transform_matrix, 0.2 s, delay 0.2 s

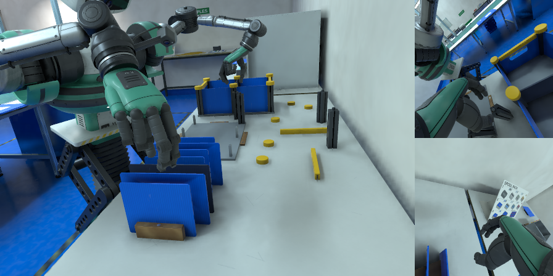R 604 -225 1008, 0 1 -100, 97 -26 0, 42, tips 15 18 125, 24 75 125, 6 76 126, -10 40 66, -21 39 60. L 206 500 970, -1 -1 -100, 79 61 -2, 42, tips 15 -18 124, 24 -75 125, 7 -76 126, -10 -40 66, -21 -39 59. Base. Camera 947 -470 1184, -65 68 -35, 74 66 -10
right matrix: 0.258 0.966 0.004 0.604 0.966 -0.258 0.006 -0.225 0.007 0.002 -1.000 1.008; gripper: 0.042; thumb: 0.015 0.018 0.125; index: 0.024 0.075 0.125; middle: 0.006 0.076 0.126; ring: -0.010 0.040 0.066; little: -0.021 0.039 0.060
left matrix: -0.612 0.791 -0.008 0.206 0.791 0.612 -0.015 0.500 -0.007 -0.015 -1.000 0.970; gripper: 0.042; thumb: 0.015 -0.018 0.124; index: 0.024 -0.075 0.125; middle: 0.007 -0.076 0.126; ring: -0.010 -0.040 0.066; little: -0.021 -0.039 0.059
base: 0.000 0.000 0.000

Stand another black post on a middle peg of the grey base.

right matrix: 0.258 0.966 0.004 0.604 0.966 -0.258 0.006 -0.225 0.007 0.003 -1.000 1.009
left matrix: -0.612 0.791 -0.004 0.205 0.791 0.612 -0.013 0.500 -0.008 -0.011 -1.000 0.958; thumb: 0.015 -0.019 0.124; little: -0.021 -0.039 0.060
